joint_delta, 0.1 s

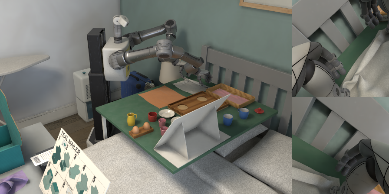R joints 108 51 -120 88 -108 10 -128, 727 -87 45, 23 16 -96, 80 54 28, 32, tips 15 27 134, 25 75 135, 7 75 135, -12 76 131. L joints 104 38 -105 128 53 -91 138, 588 31 46, 17 6 -98, -92 -34 -18, 30, tips 15 -28 134, 25 -74 136, 7 -74 135, -11 -75 131. Torso joints 551. Base. Camera 449 -2114 978, -8 88 -47, 100 8 -1

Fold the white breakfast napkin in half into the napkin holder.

R525496471502536484484506t499496500i500504500m500504500r500504500 L508504509503512497494506t499504500i500496500m500496500r500496500 B500500500
